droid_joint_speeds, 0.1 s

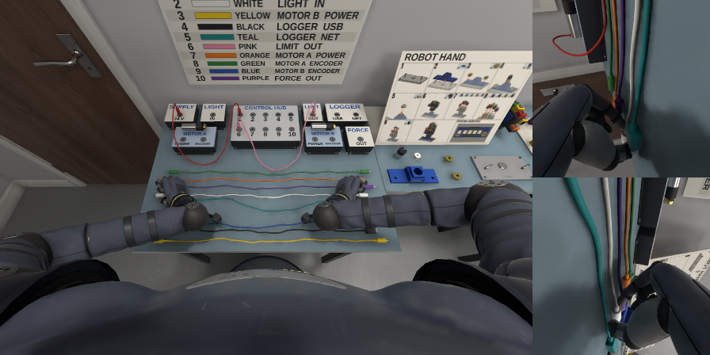R joints 44 41 -106 109 -8 -111 70, 382 -305 11, 2 -82 -58, 100 0 3, 10, tips 14 29 124, 15 64 125, 6 44 74, -10 40 66, -21 39 60. L joints 21 46 -77 110 -25 -103 53, 382 334 11, 2 82 -57, -100 0 -3, 9, tips 14 -30 124, 15 -64 126, 7 -44 74, -10 -41 66, -21 -39 60. Torso joints 776. Base. Head 0 63. Camera 113 0 667, 45 0 -89, 0 -100 0

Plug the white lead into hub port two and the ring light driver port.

[0.00, 0.00, 0.00, 0.00, 0.00, 0.00, 0.00, 0.90, 0.000, 0.000, 0.000, 0.000, 0.000, 0.000, 0.000, 0.000, 0.000, 0.000, 0.000, 0.000, 0.000, 0.000, 0.000, 0.00, 0.01, 0.00, 0.00, 0.00, 0.01, 0.00, 0.89, 0.000, 0.000, 0.000, 0.000, 0.000, 0.000, 0.000, 0.000, 0.000, 0.000, 0.000, 0.000, 0.000, 0.000, 0.000, 0.000, 0.000, 0.000, 0.00, 0.00, 0.00]
